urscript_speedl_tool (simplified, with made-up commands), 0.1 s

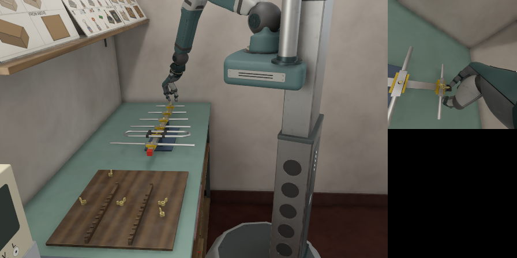R -127 502 1612, 20 98 -1, -76 16 63, 19, tips 15 24 124, 14 72 126, 7 43 75. Base. Camera 623, -1 39 92, 100 3 0

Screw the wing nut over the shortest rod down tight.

speedl(in_tool([0.001, 0.044, -0.007, 0.71, -0.46, -1.23]), a=5)
rq_move(208)
set_thumb([0.000, 0.000, 0.000])
set_index([0.000, 0.000, 0.000])
set_middle([0.000, 0.000, 0.000])
set_base([0.000, 0.000, 0.00])
